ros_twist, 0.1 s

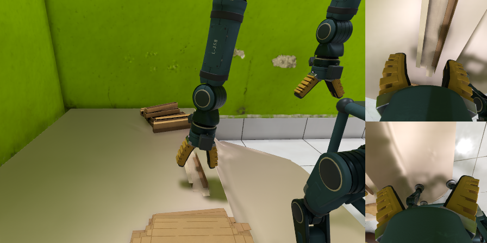R 463 36 220, 0 0 -100, 0 -100 0, 87. L 348 434 61, -1 14 -99, 7 -99 -14, 64. Camera -209 516 410, 93 -7 -37, -7 -100 2

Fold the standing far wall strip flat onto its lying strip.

right_twist: {linear: {x: -0.001, y: 0.004, z: 0.000}, angular: {x: 0.00, y: 0.00, z: 0.00}}
right_gripper: {position: 0.087}
left_twist: {linear: {x: 0.009, y: -0.004, z: -0.109}, angular: {x: 0.00, y: 0.00, z: 0.00}}
left_gripper: {position: 0.063}
